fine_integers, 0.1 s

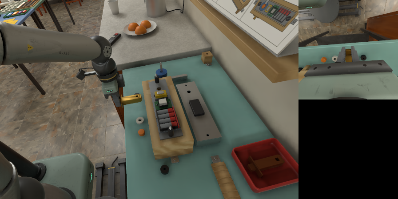R 302 305 60, 0 0 -100, 0 100 0, 17. Camera 423 -174 524, 0 70 -71, 98 -13 -13
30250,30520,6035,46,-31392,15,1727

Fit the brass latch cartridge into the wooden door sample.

30810,30495,6035,1,-31433,18,25
